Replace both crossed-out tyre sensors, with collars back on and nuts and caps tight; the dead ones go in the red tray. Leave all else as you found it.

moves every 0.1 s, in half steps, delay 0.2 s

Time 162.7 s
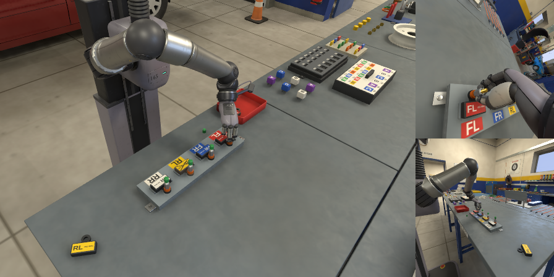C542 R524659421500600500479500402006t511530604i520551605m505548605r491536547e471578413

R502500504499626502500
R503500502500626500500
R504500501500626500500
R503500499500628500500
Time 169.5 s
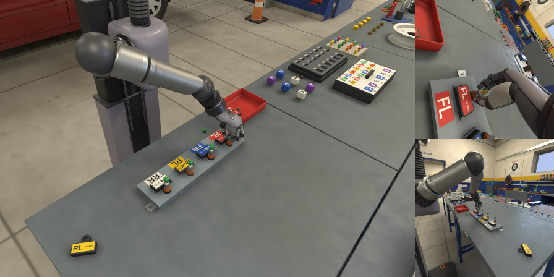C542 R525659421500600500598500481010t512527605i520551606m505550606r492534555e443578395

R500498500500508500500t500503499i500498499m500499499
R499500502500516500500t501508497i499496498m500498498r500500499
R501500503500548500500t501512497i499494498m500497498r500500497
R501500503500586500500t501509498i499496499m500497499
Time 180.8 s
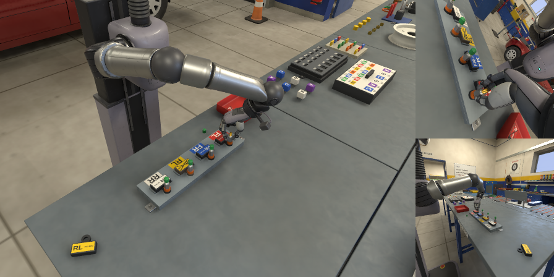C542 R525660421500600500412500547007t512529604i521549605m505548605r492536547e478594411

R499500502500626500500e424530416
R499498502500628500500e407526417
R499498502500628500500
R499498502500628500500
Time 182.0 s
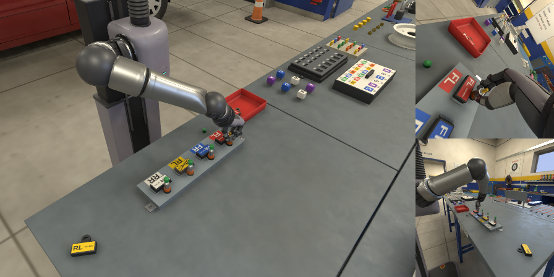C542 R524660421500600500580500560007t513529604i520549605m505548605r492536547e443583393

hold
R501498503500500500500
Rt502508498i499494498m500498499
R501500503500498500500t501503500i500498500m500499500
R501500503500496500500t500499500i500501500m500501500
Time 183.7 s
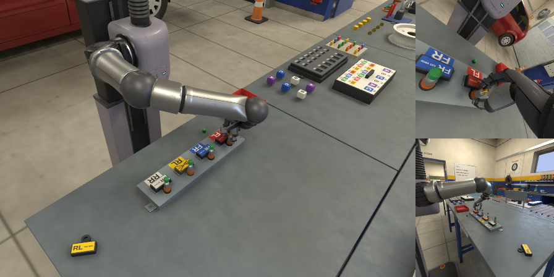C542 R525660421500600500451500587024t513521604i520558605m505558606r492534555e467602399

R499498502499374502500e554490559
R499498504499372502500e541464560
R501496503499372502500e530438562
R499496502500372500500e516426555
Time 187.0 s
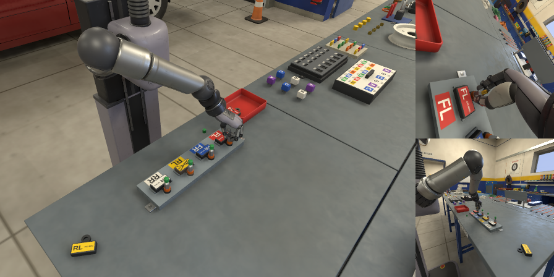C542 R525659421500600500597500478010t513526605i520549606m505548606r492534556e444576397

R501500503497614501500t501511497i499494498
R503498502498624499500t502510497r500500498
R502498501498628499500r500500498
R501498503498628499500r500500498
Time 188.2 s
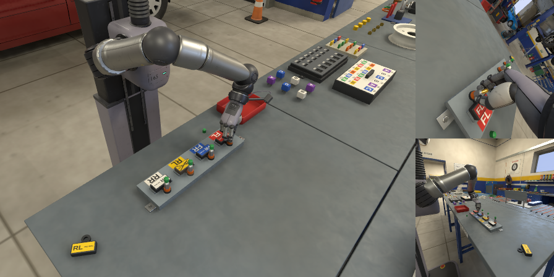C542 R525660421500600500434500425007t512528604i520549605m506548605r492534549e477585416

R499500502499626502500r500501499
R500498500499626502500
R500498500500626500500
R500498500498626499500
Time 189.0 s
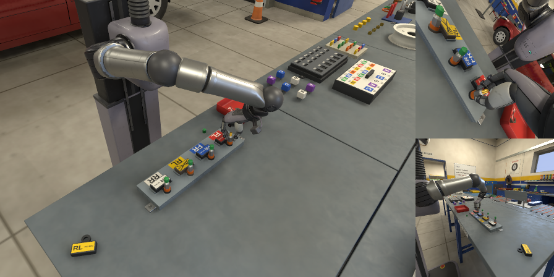C542 R525660421500600500423500563007t513528604i520549606m506547605r492536547e474595406

R500498500500628500500
R499498502500626500500
R498498503500626500500
R498498503500628500500
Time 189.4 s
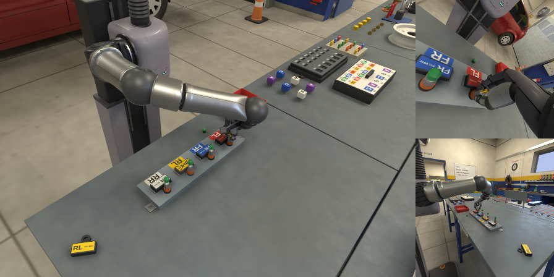C542 R525660421500600499489501599007t513528604i520549606m506547605r492536547e457598393

R498498503500628500500
R499498504501620498500
R499498502501584498500
hold
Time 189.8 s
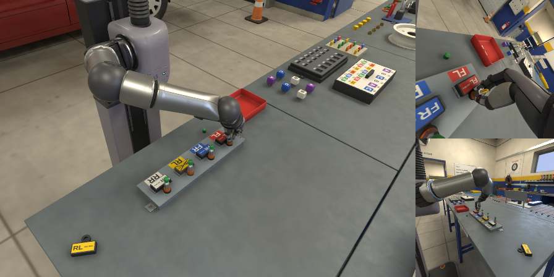C542 R525660421499600499561501579007t513528604i520549606m506547605r492536547e444587391

hold
hold
R501500503500500500500
hold
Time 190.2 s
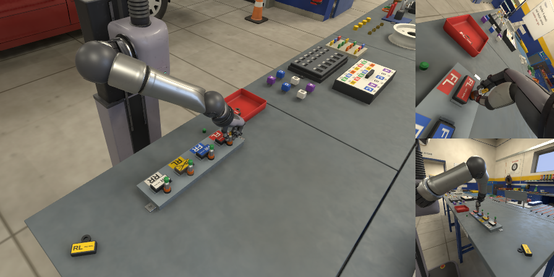C542 R525660420500600500581500559007t513528604i520549606m506547605r492536547e442582393

Rt503510497i499493497r500501500
hold
Rt503508498i499494498m500498499
R501498503500498500500t501503500i499498500m500499500r500499500
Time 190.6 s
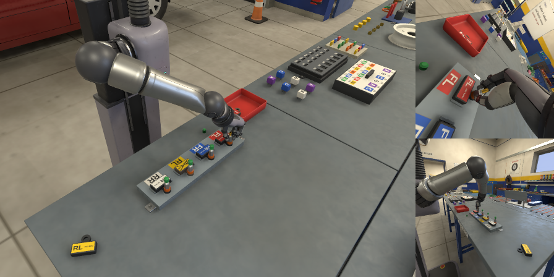C542 R525660421500600500581500559007t513528604i520549605m506547605r492536547e442582393

R501498503500496500500t500499500i500501500m500501500r500499500
R501500503500490500500t500498500i500502500m500502500
R501500503500478500500t500497500i500504500m500504500
R501500503499444502500t500496500i500505500m500505500
R499500502499408502500t500494500i500507500m500508500r500499504
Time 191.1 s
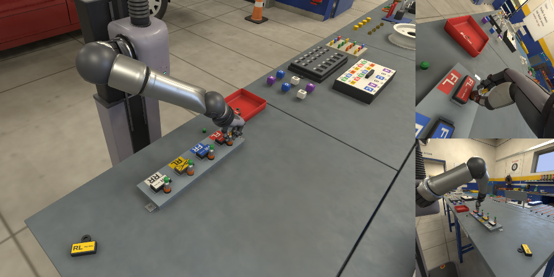C542 R525660421500600500577500564012t513526604i520551606m506549605r492536547e443584392

R500498500500384500500t500496500i500505500r500498505
R502498501501376498500t500498500r500499506
R501498503501374498500r500499505
R499498504500372500500
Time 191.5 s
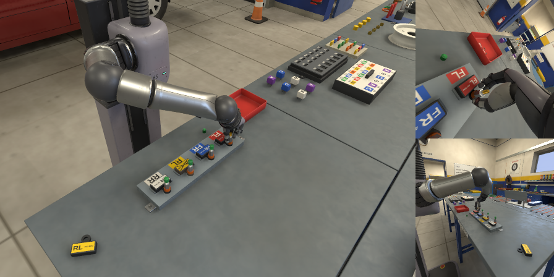C542 R525660420500600499526501597024t513521604i520558606m506557605r492534552e451596390

R499498504500372500500r500500502
R499498504501372503500
R499498502499374502500
R499498502499374502500
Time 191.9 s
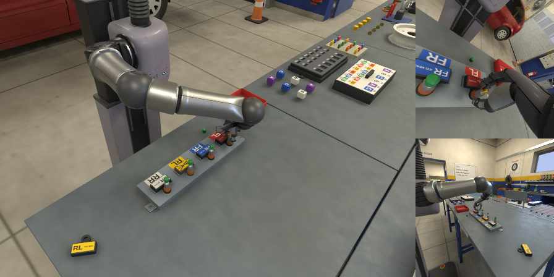C542 R525660421501600500460500592024t513521604i520558606m506557605r492534555e467602399

R499498502500374500500
R498498503500372500500e543462558
R499498504500372500500e531438560
R499496502499372502500e518426556
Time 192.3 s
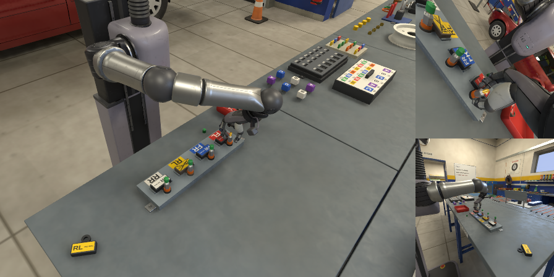C542 R525660421500600501404500529024t513521604i520558606m506557605r492534555e477601408

R497498501499374502500e506428545
R498498499499374502500
R497498501500374500500
R499498502500374500500
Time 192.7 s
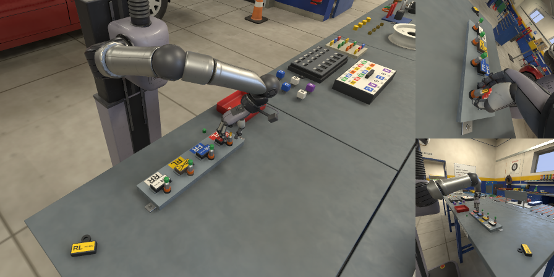C542 R525660421500600500407500463024t513521604i520558606m506557605r492534555e479588417

R499498502500374500500
R499498502500374500500
R499498502502374501500
R501498503502374501500
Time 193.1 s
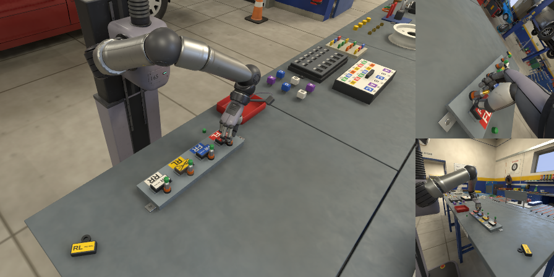C542 R525660421500600500459500409024t513521604i520558606m506557605r492534555e473580414

R499498502500374500500
R498498503500374500500
R498498503500374500500
R499498504500374500500
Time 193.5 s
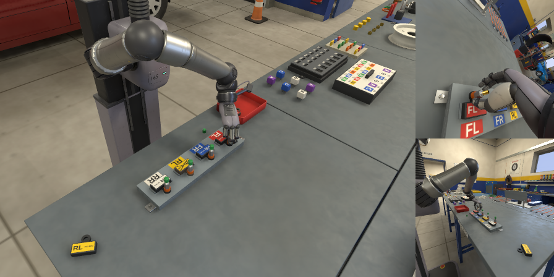C542 R525660421500600500534500406024t513521604i520558606m506557605r492534555e461575406

R499500502500372500500
R499498502500380500500
R501498503499416497500
R503496502499456497500
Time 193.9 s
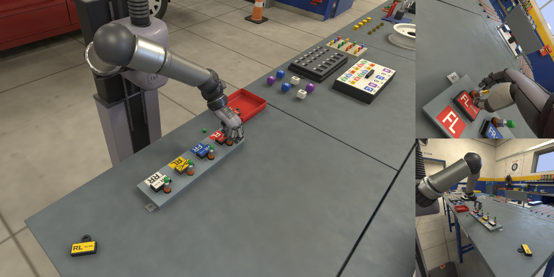C542 R525660421499600500590501457024t513521604i520558606m506557605r492534555e446576398

hold
hold
hold
R499500502500502500500t500504500i500495500m500496500
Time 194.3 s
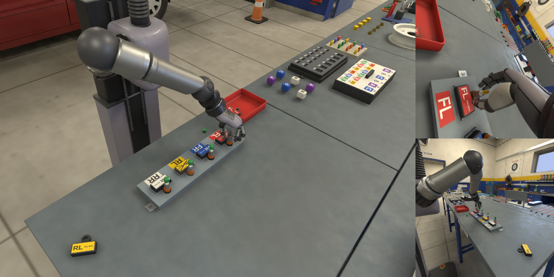C542 R525659421500600500599500484024t513521604i520558606m506557605r492534555e444576397

R499500502500504500500t500505500i500494500m500495500
Rt500505500i500494500m500495500
R501500503500504500500t500504500i500493500m500495500
R501500503500504500500t500504500i500494500m500495500
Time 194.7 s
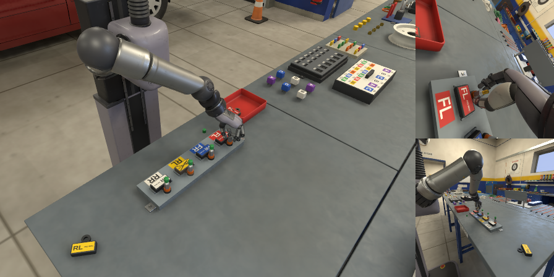C542 R525659421500600500598500482014t513525604i520552606m506552605r492534555e444576397

R501498503500506500500t500504500i500493500m500495500
R499498502500508500500t500501500i499497500m500499500
R499498502500516500500t500505498i499497498m499498498
R500500500499548502500t501510496i498496497m499496497r500500498
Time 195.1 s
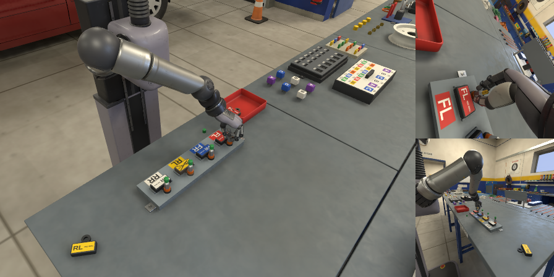C542 R525659421500600500598500478010t513526605i520548606m506550606r492534555e444576397

R502500501499586502500t501513496i499494497m499495497
R502500501500614500500t502509497i499495498r500500497
R501498503498624499500m500497499
R501498503498628499500t502509497i498494498m500496498r500500498
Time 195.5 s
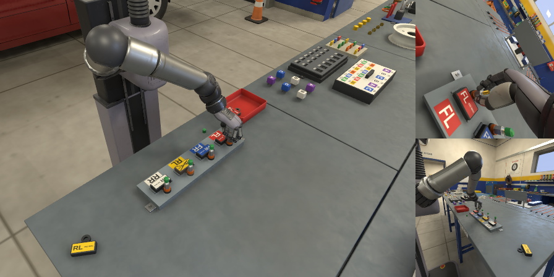C542 R525660421499600500580501440007t512528604i520548605m505549605r492534553e451575401

R499498502498628499500r500500498
R501498503498628499500r500500498
R499498502497626501500r500500498
R499500502499626502500
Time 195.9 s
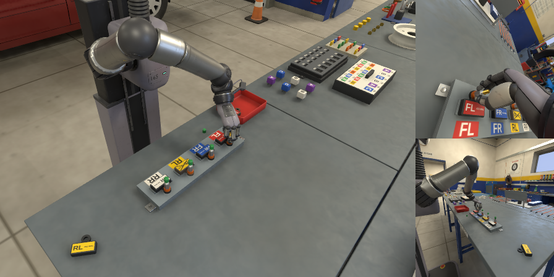C542 R525660421500600500506500400007t512528604i520548605m504549604r492534550e466576411

R499500502500626500500r500501498
R499500502500626500500
R499500502500626500500
R499498502500626500500
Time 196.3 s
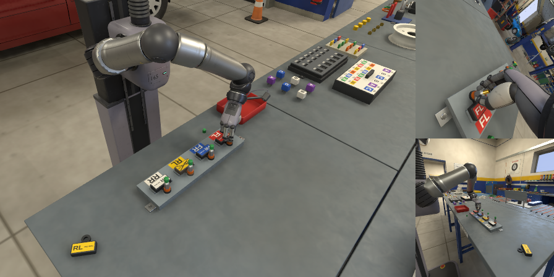C542 R525660421500600500442500418007t512528604i520548605m504549604r492535548e476582416

R499498502500626500500r500501499
R499498502500626500500
R499500502499628502500
R499500502499628502500
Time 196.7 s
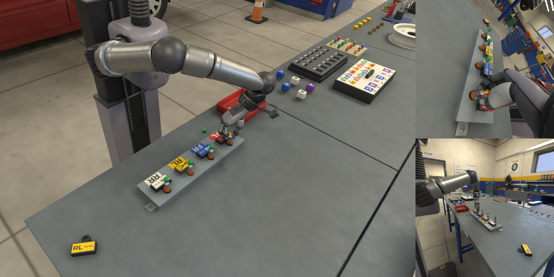C542 R525660421500600500402500482007t512529604i520548605m504549604r492536547e480590416

R501500503499626502500
R501498503500626500500e459520440
R501498503500626500500e439530422
R499498502500628500500t501508498m501497499e420534411
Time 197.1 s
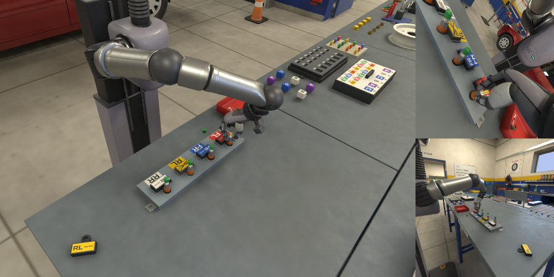C542 R525660421500600500422500563007t513529604i520548605m504549604r492536547e476595409

R499498502500628500500t500506499i499495499m501498500e410526416
R499498502500628500500e400512427
R501498503500628500500t501507498i499495498m500497499
R501500503500628500500t503508498e402482455
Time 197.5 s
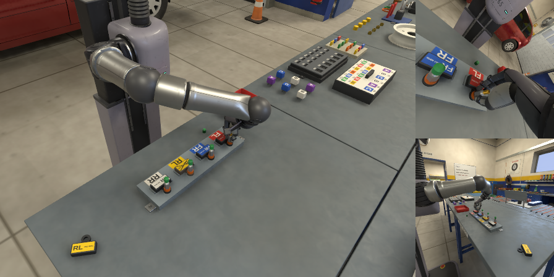C542 R525660421500600500479500598008t511528604i520548606m505550605r492536547e461599395

R502500501500628500500t504509497i499495498m500495498
R502500501500628500500
R501498503501620498500t505510497i498493498
R501498503502584497500m499495498
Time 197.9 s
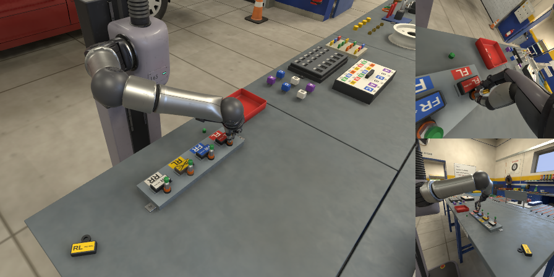C542 R525660420499600499553502585008t510528604i521548605m506550605r492536547e445593389

R502496501502544497500i498495498
R503498499t503508498i499498499
Rt503506498i500499499
Rt503507498i500498499
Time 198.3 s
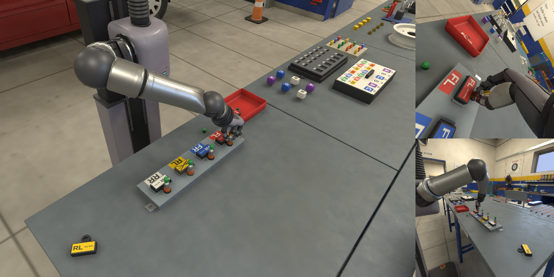C542 R524660421500600500581500559007t512528604i519545605m505551606r492536547e441585391

Rt502506498m500495498
R502498501500498500500t500502500i499499500m500498500
R501498503500496500500t500499500i499501500m500501500
R501500503500490500500t500498500i500502500m500502500
R502500501499478502500t500497500i500503500m500504500
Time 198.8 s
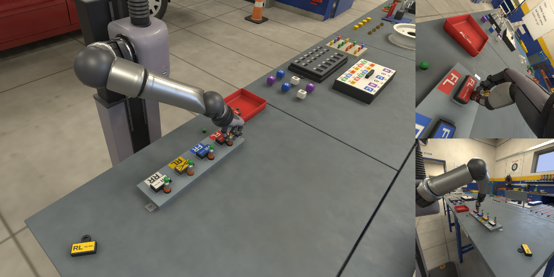C542 R525660421500600500580500560008t512527604i520546605m505551606r492536547e441585391

R502500501499450502500t500496500i500505500m500505500
R502500501499420502500t500494500i500511500m500505499r500499504
R499500502500400500500t500497500i500511500r500498505
R501498503502392501500i500506500r500498505
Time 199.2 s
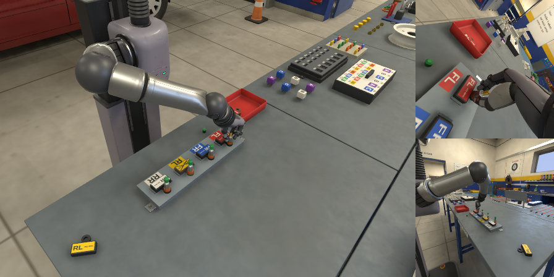C542 R525660421500600499567501574016t512524604i520550605m505555606r492536547e444592389

R499498504503390499500m500501500r500499504
R499498504502396501500i500499500r500500503
R499498504500428500500
R501498503500464500500
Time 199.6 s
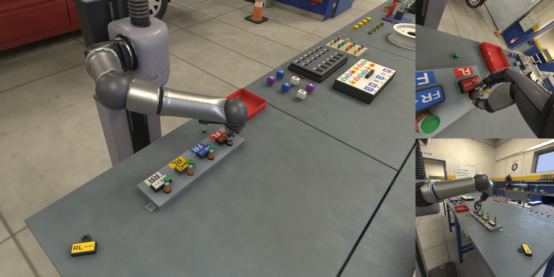C542 R525660420500600500510500600024t512521604i520558605m505558605r492533553e456600392

R499498502500488500500r500500501
hold
hold
Rt500504500i500497500m500496500
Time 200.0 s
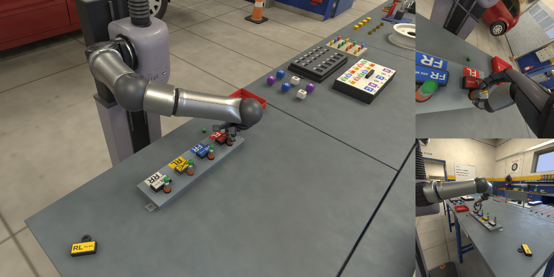C542 R525660421500600500486499599024t512521604i520558605m505558605r492534555e459601393

R501500503498504499500i500496500
Rt500504500m500495500
R499498502500504500500t500504500i500496500m500495500
R499498502500504500500t500504500i500496500m500495500
R499498502500506500500t500504500i500496500m500495500
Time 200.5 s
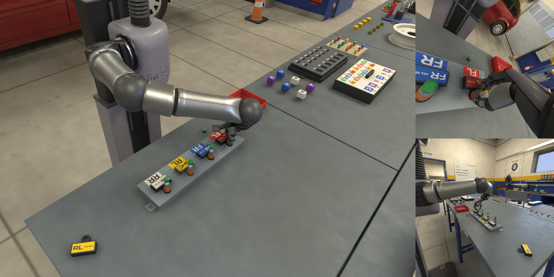C542 R525660421500600500487500599016t512525604i520554605m505553605r492534555e459601393

R499498502500508500500t500504500i500496500m500495500
R499500502500514500500t500501500i500501500m500499500
R501500503500544500500t501506498i500498499m500498498r500500499
R499500502499576502500t501512496i499496498m500496497r500500497
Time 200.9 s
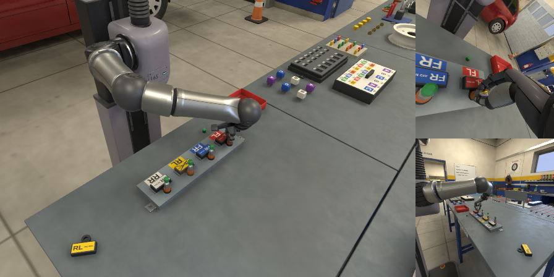C542 R525660421500600500491500600010t512527605i520551605m505549606r492534555e458601393

R499498502500600500500t502514495i499494498m499495497
R498498503500608500500i499494498
R499498504501610498500i499494498m499495498r500500498
R499498504501604498500t505512496i499494498r500500498
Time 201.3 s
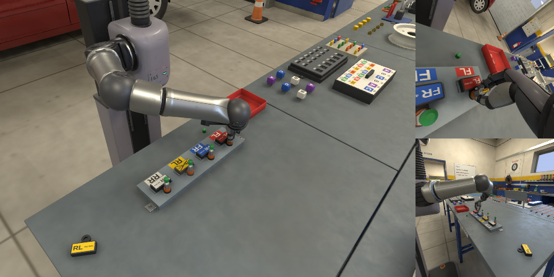C542 R525660420499600499535501594006t511530604i520550605m505548604r492534553e447596389

R498498506501574498500r500500498
hold
Rt508511496i498493498r500500498
hold
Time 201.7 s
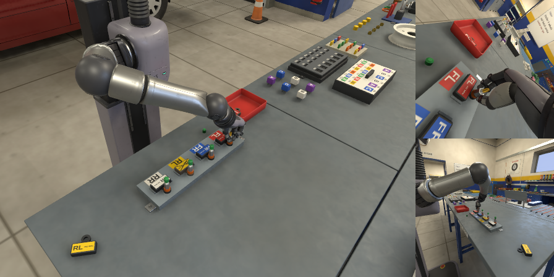C542 R525660420500600500580500560004t508531603i520550605m504546604r492534550e441586391

R499498504t510512496m501498499r500501498
Rt507509497i499495498
Rt502503500i500498500m500499500r500500501
Rt499499500i500501500m499501500
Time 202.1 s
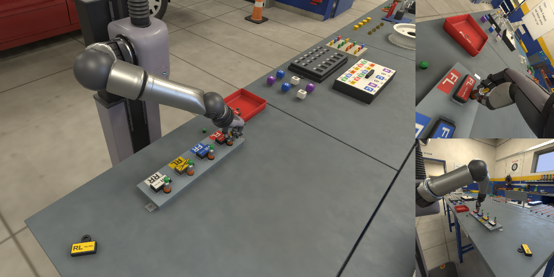C542 R525660420500600500581500559004t508531603i520550605m505546604r492534549e441586391

Rt500498500i500502500m500502500
Rt500497500i500504500m500504500
Rt501496500i500504500m500505500
R499496504499496502500t504490500i500508500m500512501r500500503
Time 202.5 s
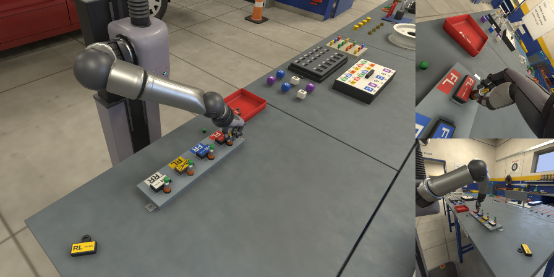C542 R525660420500600500581500559008t507529603i521551605m504547604r492534550e441586391

R501482503500488500500t505490501i499506500m500513501r500500504
R501466503500474500500t504494501m501508501r500500504
R502456501500442500500r500500503
R501452503499410502500i500501500
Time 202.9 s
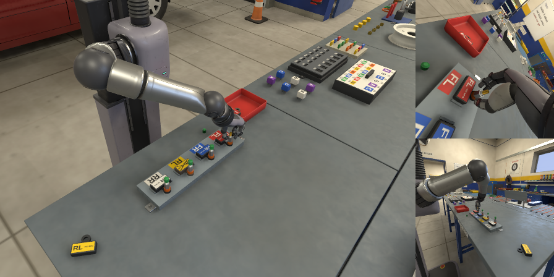C542 R525657421500600500577500564028t511519604i520559605m505561605r492534553e441587390

R497452505500388500500
R491452513500380500500r500500501
R476460525501378498500
R463470536500380500500
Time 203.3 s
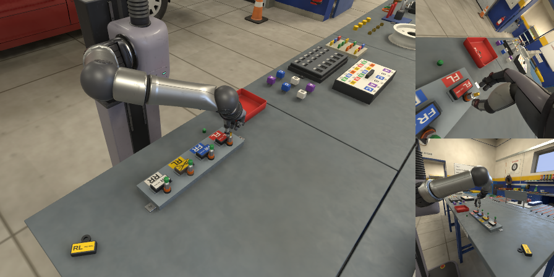C542 R524649421500600499527501596029t512519605i520560605m505561605r492534555e448594390

R452482545502380501500
R446490550499380502500
R444496554499380502500
R444502554499380502500
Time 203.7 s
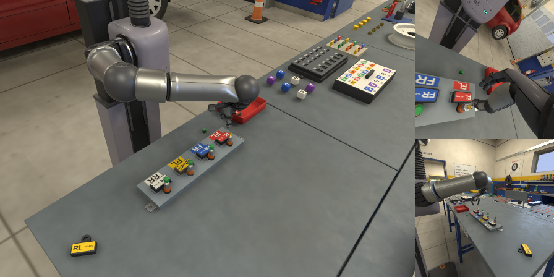C542 R518645427500600500464500593029t512519605i520560605m505561605r492534556e458594395

R446512550502380501500
R452522545502380501500
R463532536500380500500e538470543
R474540528500380500500e536450554
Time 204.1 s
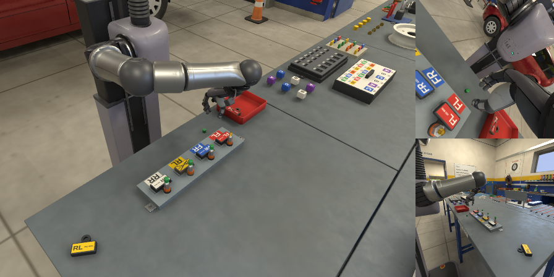C542 R508646436500600500411500545029t512519605i520560605m505561605r492534556e465594399

R483544518499380502500e534436564
R489546509499380502500e526450557
R495546504500380500500e521472541
R497544501502386501500
